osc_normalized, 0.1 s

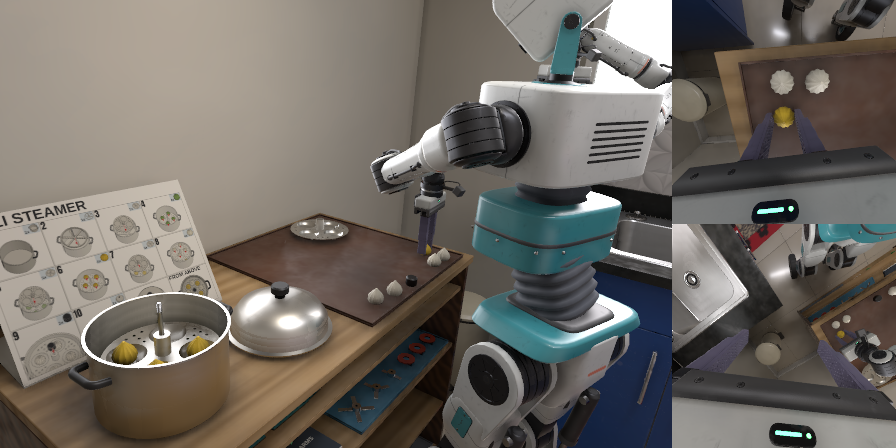R 300 -350 396, 0 0 -100, 34 94 0, 128. L 465 -82 26, 0 0 -100, -45 89 0, 39. Base. Camera -519 868 558, 80 -51 -33, -52 -85 5

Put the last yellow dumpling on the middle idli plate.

[0.000, 0.000, 0.000, 0.000, 0.000, 0.000, -1.00, 0.000, 0.000, 0.000, 0.000, 0.000, 0.000, 0.44, 0.000, 0.000, 0.000]
